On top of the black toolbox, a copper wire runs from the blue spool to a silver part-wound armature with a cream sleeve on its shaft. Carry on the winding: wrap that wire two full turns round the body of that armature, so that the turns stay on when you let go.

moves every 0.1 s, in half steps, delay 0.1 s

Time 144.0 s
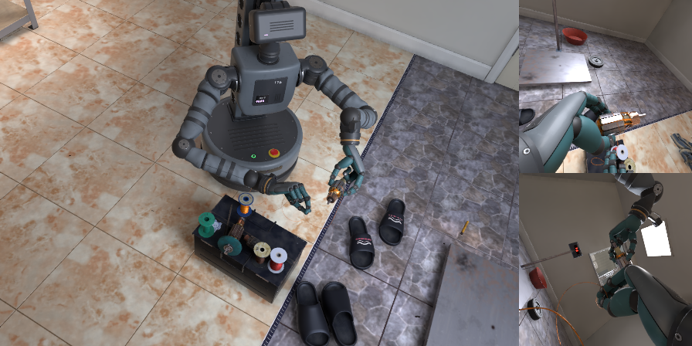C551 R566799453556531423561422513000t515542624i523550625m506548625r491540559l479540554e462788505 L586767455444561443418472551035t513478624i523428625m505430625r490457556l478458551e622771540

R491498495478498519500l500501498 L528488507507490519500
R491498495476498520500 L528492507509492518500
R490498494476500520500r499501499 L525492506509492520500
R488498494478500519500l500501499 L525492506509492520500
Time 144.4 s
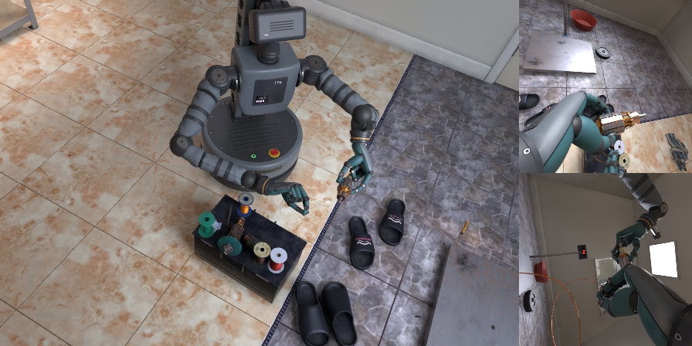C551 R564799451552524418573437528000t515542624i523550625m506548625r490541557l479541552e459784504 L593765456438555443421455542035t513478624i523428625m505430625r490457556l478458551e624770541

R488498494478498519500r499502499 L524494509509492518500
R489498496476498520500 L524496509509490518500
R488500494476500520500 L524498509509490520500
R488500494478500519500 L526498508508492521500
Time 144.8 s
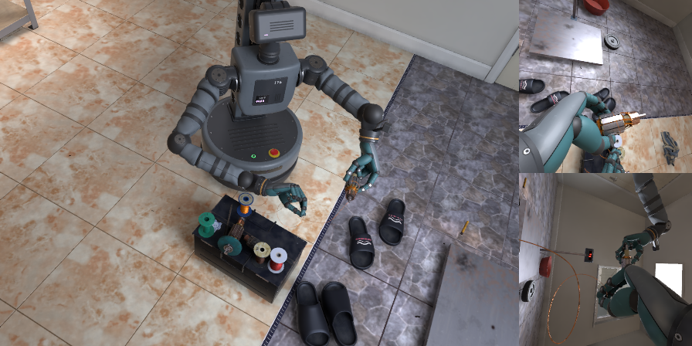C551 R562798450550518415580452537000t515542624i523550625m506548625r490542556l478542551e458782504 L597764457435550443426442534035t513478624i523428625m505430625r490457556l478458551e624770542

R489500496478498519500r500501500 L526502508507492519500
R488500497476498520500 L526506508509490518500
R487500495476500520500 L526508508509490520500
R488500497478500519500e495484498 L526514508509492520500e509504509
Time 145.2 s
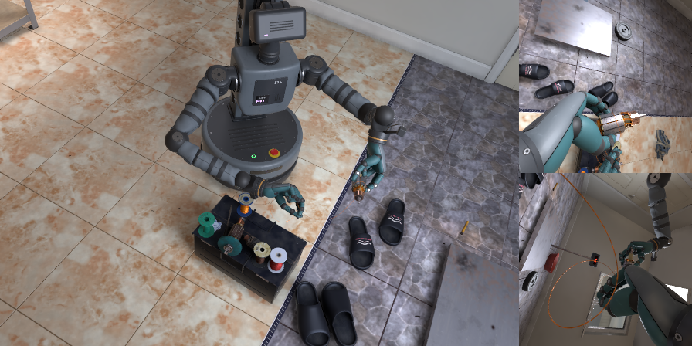C551 R559798449548510413585472544000t516542624i523550625m506548625r490543556l478542551e456780504 L603765459432544441434430525035t513478624i523428625m505430625r490457556l478458551e625770543

R488502499476498520500 L528520507509492518500e510504511
R488502497476498520500 L528522507509492518500
R488502497478500519500 L526522508509492518500
R488502499483500515500 L521520508507492514500
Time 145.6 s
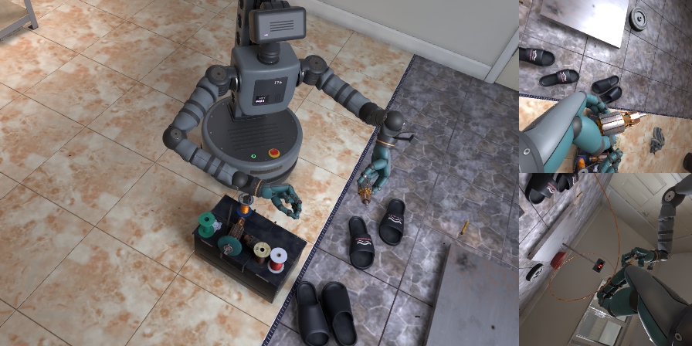C551 R556799448548501412587493548000t516542624i523550625m506548625r490543556l478542551e455777504 L609770460429537440444419516035t513478624i523428625m505430625r490457556l478458551e627772546

R491500500489500510500 L514514507504494509500
R496498502494500505500 L506506504
L501500502501500502500
R501500502
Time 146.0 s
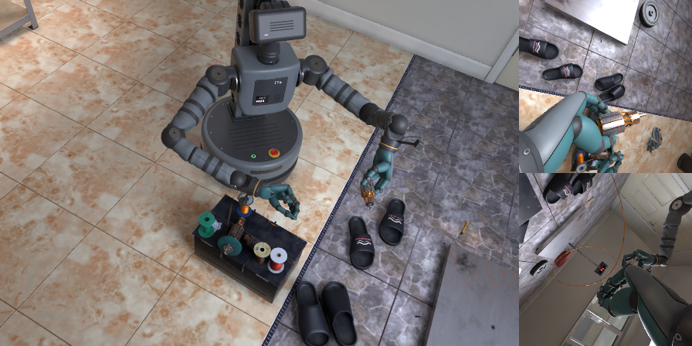C551 R555799447548498412588503548000t516542624i523550625m506548625r490543556l478542551e453776504 L611773461429535439449415511035t514478624i523428625m505430625r490457556l478458551e628774548

hold
Lt503465488
hold
L500496500497500499500
R502498504
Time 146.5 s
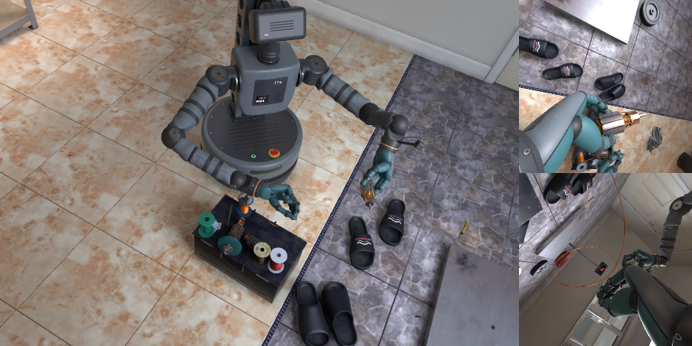C551 R555799447548498412588503548000t516542624i523550625m506548625r490543556l478542551e453776504 L611773461429535439449415511034t513478624i523428625m505430625r490457556l478458551e628774547

hold
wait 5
Rt500507497i499496498m499497498
R502500504t500494500i501509501m500510501r500499502l501499503 L499496503
R503500505t499476501i503525502m501528502r500498506
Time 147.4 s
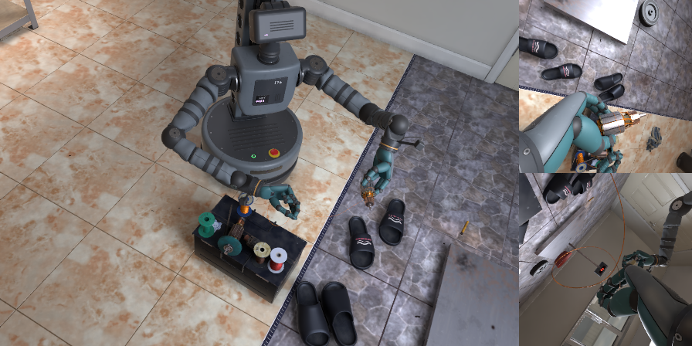C551 R555799447548498412588503548000t516542624i523550625m506548625r490543556l478542551e454776504 L611773460429534439449415512034t513478624i523428625m505430625r490457556l478458551e628774547

R503500507t499468501i501532500m501531501r500498508l501498507
R506500508i499526498m499525498l500499504
R508500507i497519497m499519497r500499505
R506500508i497512498m499514498r500500502l500500502
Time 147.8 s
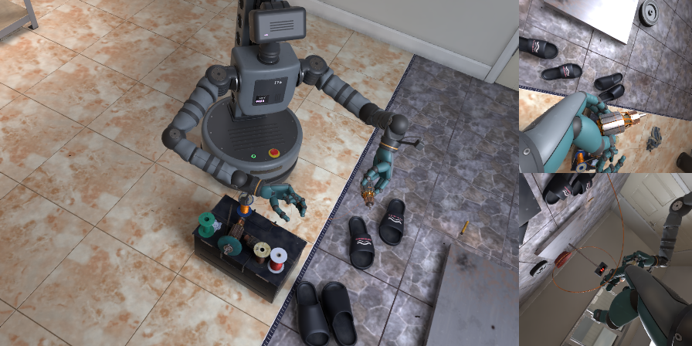C551 R556799448548498412588503548051t515514625i525580626m507579626r490541564l479540557e454777504 L611773461429534439449415512034t513478624i523428625m505430625r490457556l478458551e628774548

R504500509500498500500m499510499r500500501
R497494517506492504500i500502499m499504499 Lt505465488
R490488525511486510500i501498500m500501500
R486486527515482513500i501496501m500498501
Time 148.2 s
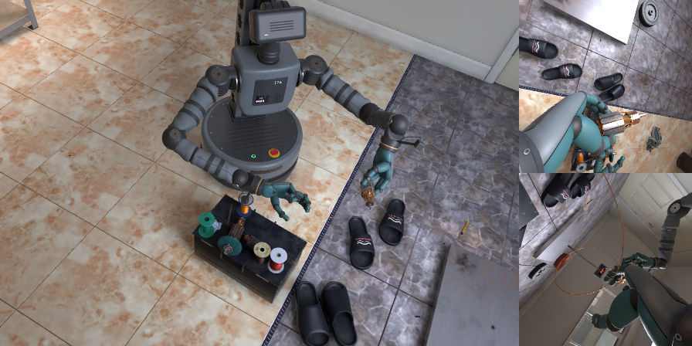C551 R557799451551500414586503551068t515509624i522592624m505592623r490541566l479539559e453777504 L611773461429534439449415512034t513478624i523428625m506430625r490457556l478458551e628774548

R487484524517482512500i501495501m500497501
R486478522517482512500i501495501m500497501
R484476517518480514500i501496501m501497501
R483474515520480515500i500497501m501496501e521402501
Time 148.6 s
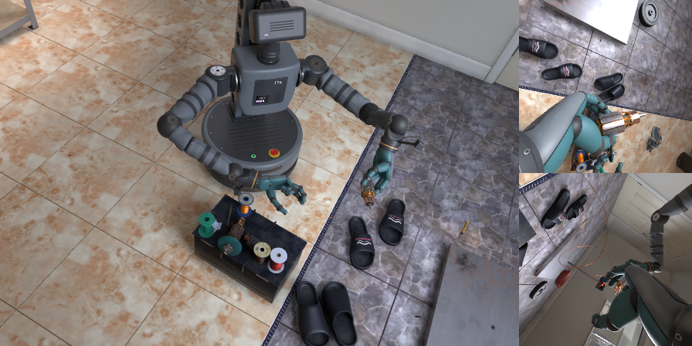C551 R554796456561515422578504562064t515509624i523587624m506589624r490541566l479540559e451760504 L611773461429534439449415512034t514478624i523428625m505430625r490457556l478458551e628774548

R482472513520480515500i500497501e522418505
R484474512520480515500e527430505
R484474512518480514500e528440507
R487478510515484513500e522462505 L501498502
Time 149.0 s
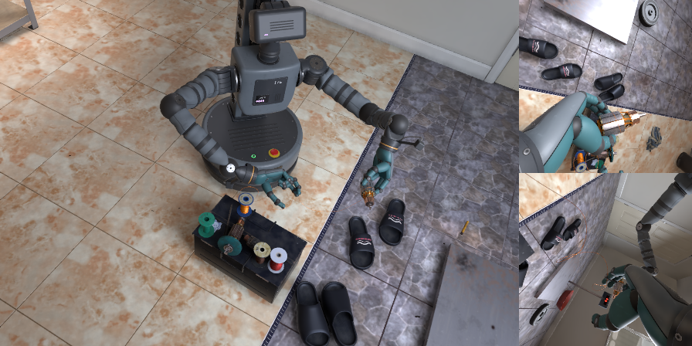C551 R551791459570532436567503574060t515509624i524584626m507585625r490541566l479540559e455740505 L611773461429534439449415512034t514478624i523428625m505430625r490457556l478458551e628774548

R490484507511488510500
hold
hold
R499498503
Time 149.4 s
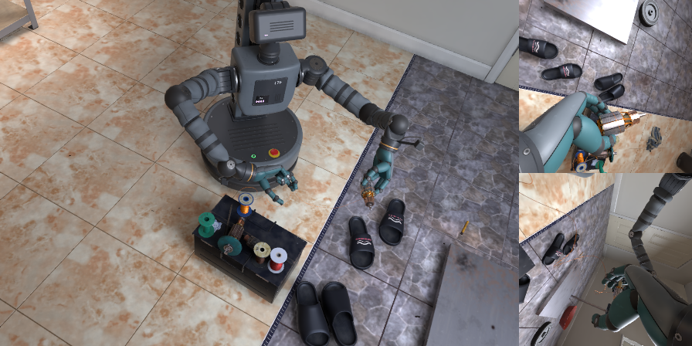C551 R549788461572542445560501580060t515509624i524584626m507585625r490541566l479540559e458734506 L611773461429534439449415512034t514478624i523428625m505430625r490457556l478458551e628774547

Ri500500499
hold
R501498502502500499500t500499500i500502500m500501500
R507498506508500498500
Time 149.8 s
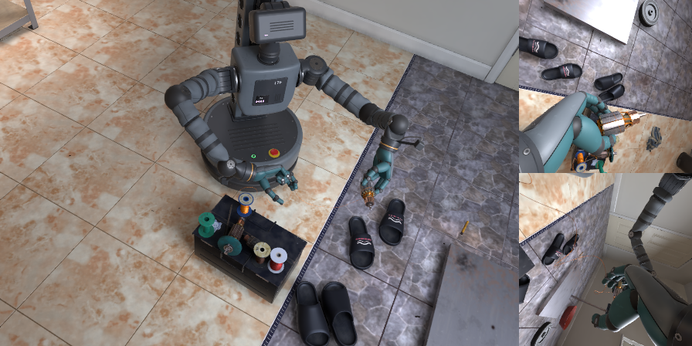C551 R549788461572542445560501580060t515509624i524584625m507585625r490541566l479540559e458734506 L611773461429534439449415512034t514478624i523428625m505430625r490457556l478458551e628774547

R511498508514500496500t500497500i500503500m500503500e505512491
R512498507522500494500i501503500e503522488
R512500506527500492500t501497500i501503500m500503500e507524486
R513500505529500491500t501497500i500504500m500503500e508528485
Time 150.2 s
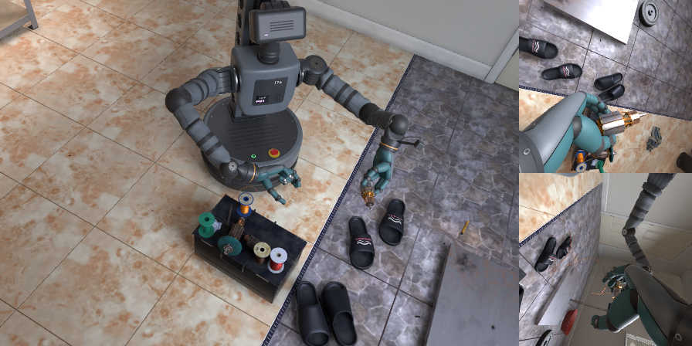C551 R551788463574546451560489579066t514507624i524588625m507587625r490541566l479540559e459736505 L611773461429534439449415512034t514478624i523428625m505430625r490457556l478458551e628774548

R512500503531500490500t500497500i500503500e508530485
R509500500531500490500t500496500i500504500m500503500e508532485
R509500500529500491500i500502500e508534485
R508500498530500493500t500496500i500502500m500504500e509532487
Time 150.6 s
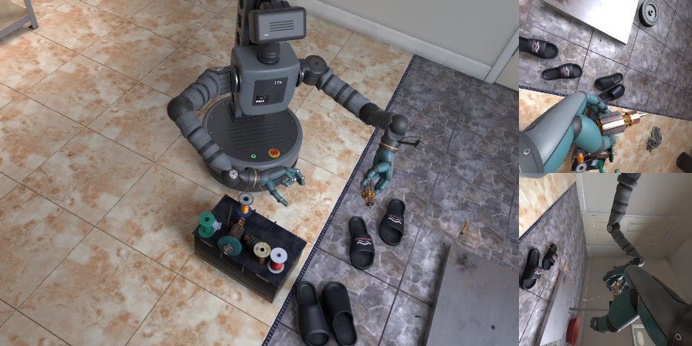C551 R554789463577551462558467574074t515503624i524593625m507591625r490541566l479540559e460742502 L611773461429534439449415512034t514478624i523428625m506430625r490457556l478458551e628774548

R508500498531500492500t500497500e509536487
R508502498529500491500e510534489
R505502496529502491500t500499500e512534488
R506502495529502491500
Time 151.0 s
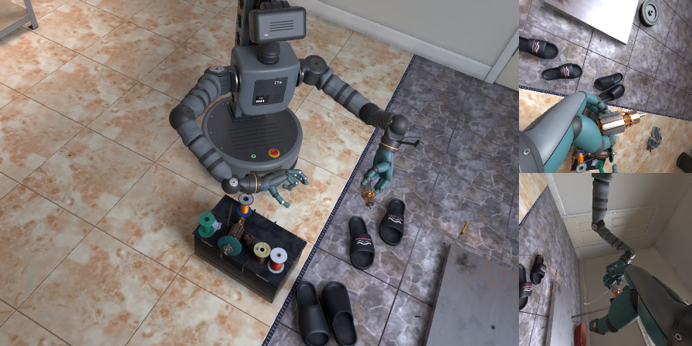C551 R556789463580554475556447564079t515500624i524594625m507594625r490541566l479540559e462749500 L611773461429534439449415512034t514478624i523428625m506430625r490457556l478458551e628774548

R505502496529500491500
R504500498523500493500
R504500498515500495500
hold
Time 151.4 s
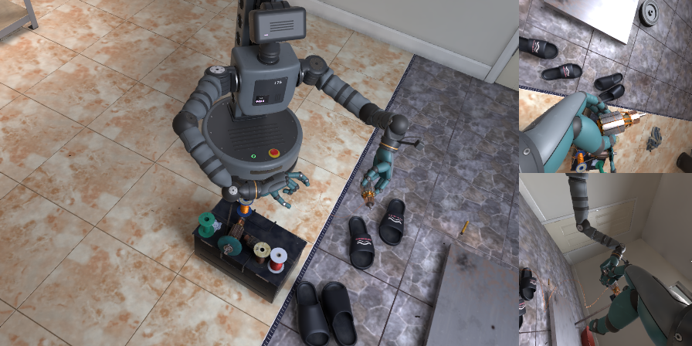C551 R557790462583554485553433552080t515499624i524594625m507594625r490541566l479540559e464754498 L611773461429534439449415512034t514478624i523428625m506430625r490457556l478458551e628774548

R500500500502500499500
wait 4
Rt500499500i499501500m499499500
Rt500497500i497504500m499486497
Rt500493500i494508500m498464482
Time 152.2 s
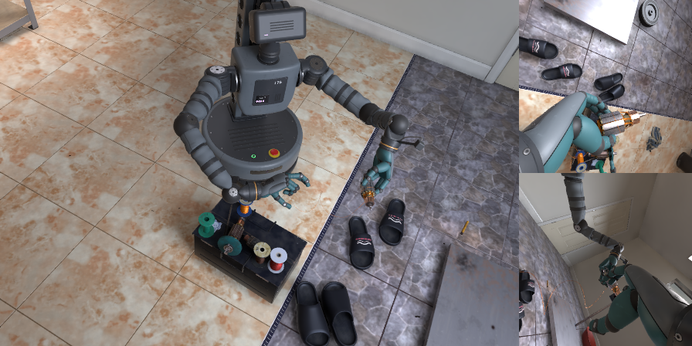C551 R557790462583553486552431550080t515499624i524594625m506594625r490541566l479540559e465755498 L611773461429534439449415512034t514478624i523428625m506430625r490457556l478458551e628774548

Rt500491499i493509499m500454460
Rt500492498i494506498m501468456
hold
Ri499502499
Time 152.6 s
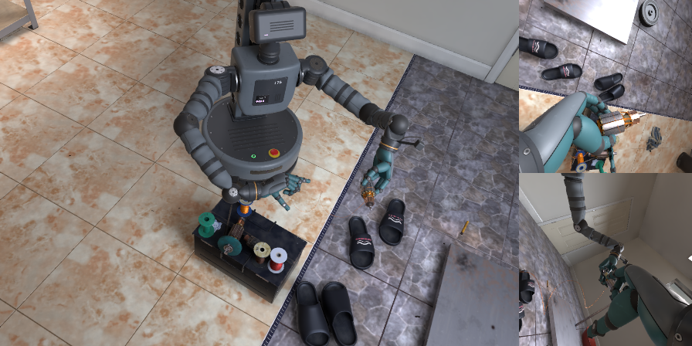C551 R557790462583553486552431551070t515490624i516604625m506546587r490541566l479540559e465755498 L611773461429534439449415512034t514478624i523428625m506430625r490457556l478458551e628774548

Rm500499496
hold
hold
R501500502502500499500t500504502i499499500
Rt500505502i499498501
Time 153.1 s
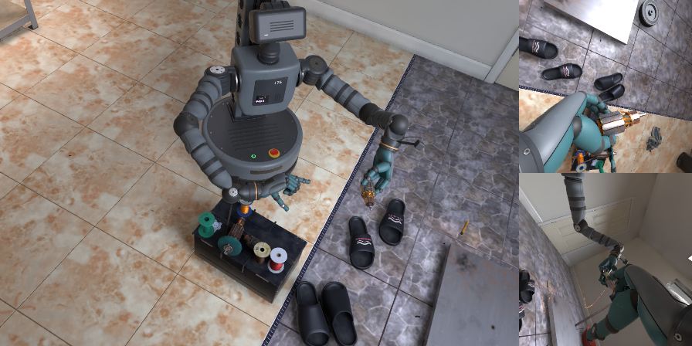C551 R557790462583553486552431551071t515488622i515603625m506543575r490541566l479540559e465755498 L611773461429534439449415512034t514478624i523428625m506430625r490457556l478458551e628774548

R505502502505502497500i500499500
R510504502509502496500t500505501i501500500
R512506503514500496500i500499501
R514506502515500495500t500508501i500494501m500500498r500500498l500500499
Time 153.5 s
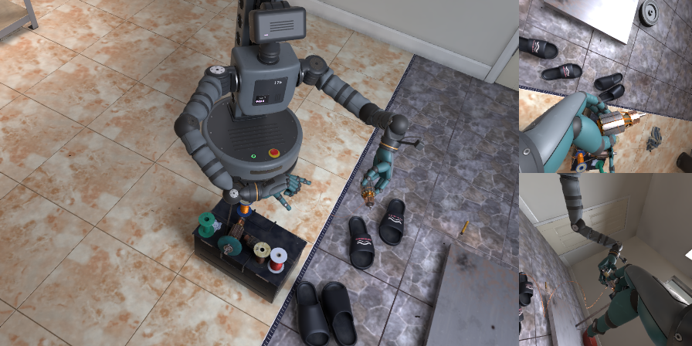C551 R559791462584553488552428547064t515493625i515600625m506543574r490541566l479540559e466756497 L611773461429534439449415512034t514478624i523428625m506430625r490457556l478458551e628774548

R516508501518502491500t500503500i500496500m500500499r500499500l500500501
R519508502520502491500t500502499i500500499m500500501r500500501
R520510504522502490500t500501499i500505498m500500501r500500501
R521512503524502491500t500503500i500502498
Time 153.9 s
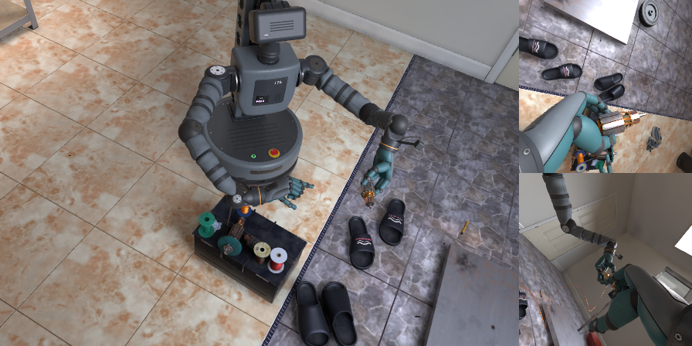C551 R563793463587549495548420536054t515499625i515592627m506543574r490540566l478539559e469761496 L611773461429534439449415512034t514478624i523428625m506430625r490457556l478458551e628774548

R523512502524502491500t500505500i500498498
R523512502525504488500t500505500i500496498
R524514504525502488500t500504500i500499499
R523512502526502490500t500504500i500495500
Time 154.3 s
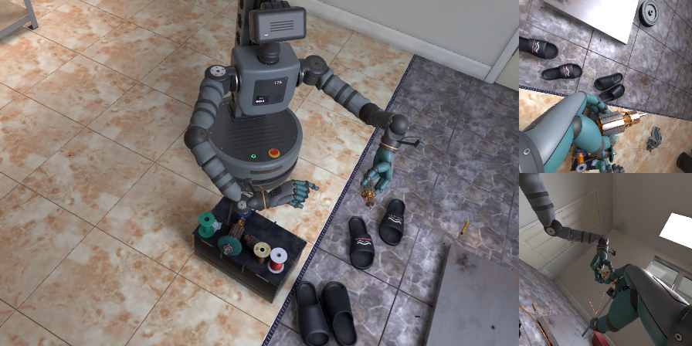C551 R568795464590543502542411519049t515504625i515591625m506543574r490540566l478540560e474767495 L611773461429534439449415512034t514478624i523428625m506430625r490457556l478458551e628774548

R523512502524502491500t500504500i500494500
R521512503523502489500t500504500
R521512503522504490500t500504500i500495500
R520510504521502492500t500504500i500495500
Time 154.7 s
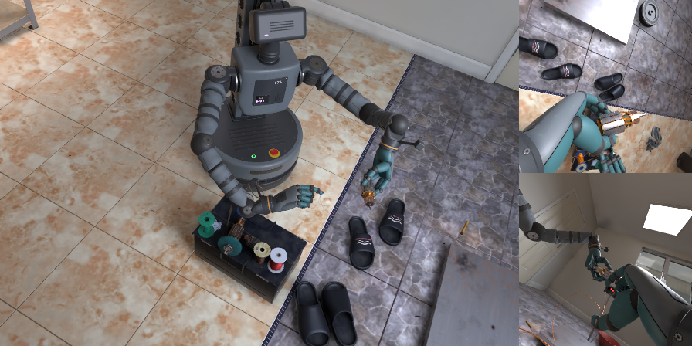C551 R573798464593535509535406501041t515508624i515585625m506543574r490540566l478540560e479774495 L611773461429534439449415512034t514478624i523428625m506430625r490457556l478458551e628774548

R517508503519502493500i500495500
R514508502516502492500t500503500i500495500
R512506501513502494500t500503500i500495500
R510504502511500495500t500506500i500495500
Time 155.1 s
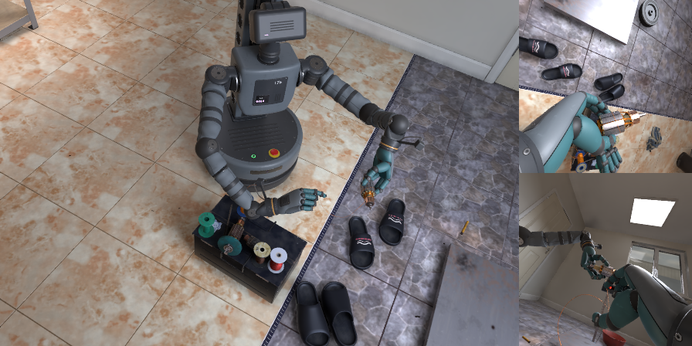C551 R577800465595528512530405486034t515512624i515579625m506543574r490540566l478540560e482779496 L611773461429534439449415512034t514478624i523428625m506430625r490457556l478458551e628774548

R505502502507500497500t500504500i500495500
R504500503504502498500t500504500
Rt500504500
R498500501500500500500t500502500i500498500
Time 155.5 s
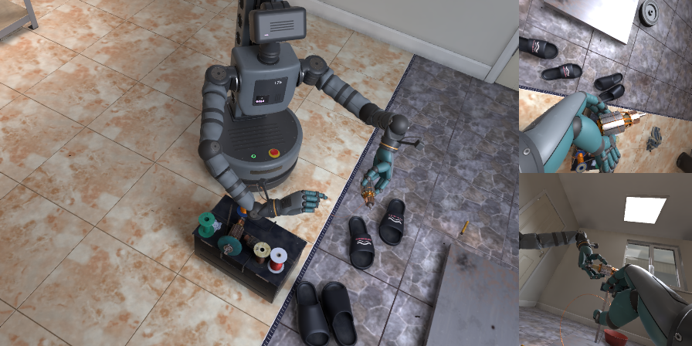C551 R579801465596525513527406480026t515517624i515573625m506543574r490540566l478540560e484781497 L611773461429534439449415512034t514478624i523428625m506430625r490457556l478458551e628774548

R498500501t500506499i500493499m500500498r500500498l501500498
Rt500504500i499497500m500501500r500499500l501500500
Rt500503500i500498500m500500501r500500501
Rt501507499i501494499m500500499r500501499l500500499
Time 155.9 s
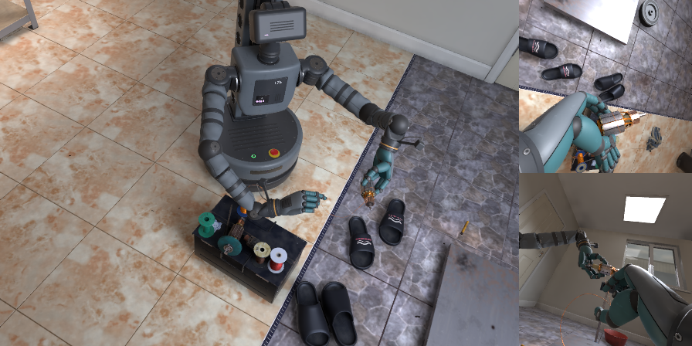C551 R579801465596525513527406480019t515523624i515569625m506544573r490540566l479539559e484781497 L611773461429534439449415512034t514478624i523428625m506430625r490457556l478458551e628774548

Rt500501500i500499500m500500501r500501500l500499500
Rt500504499i500496499m500500499r500500499l500500499
Rt499499501i499501501m500500501r500500501l500500501
Rt500501500i500499500
Rt500505499i500495499m500500499r500500499l500500499
Rt500501500i500499500m500500501r500500501l501500500
